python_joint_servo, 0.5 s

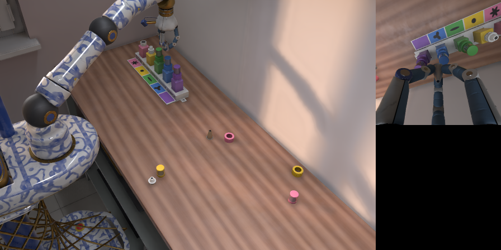R joints -19 56 1 33 0 91 -20, 646 206 223, -1 1 -100, 78 63 0, 14, tips 0 -15 145, 13 7 146, -13 8 146. Torso joints 575. Base. Camera -40 -1058 1110, 39 62 -69, 85 -53 1
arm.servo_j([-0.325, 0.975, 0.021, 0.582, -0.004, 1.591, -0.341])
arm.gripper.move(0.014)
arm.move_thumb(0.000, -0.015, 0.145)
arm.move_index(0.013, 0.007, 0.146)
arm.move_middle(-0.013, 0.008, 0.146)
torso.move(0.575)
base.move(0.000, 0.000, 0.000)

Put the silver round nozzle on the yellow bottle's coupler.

arm.gripper.move(0.000)
arm.move_thumb(0.000, -0.004, 0.140)
arm.move_index(-0.002, 0.000, 0.138)
arm.move_middle(0.002, 0.000, 0.138)
base.move(-0.001, 0.100, 0.000)
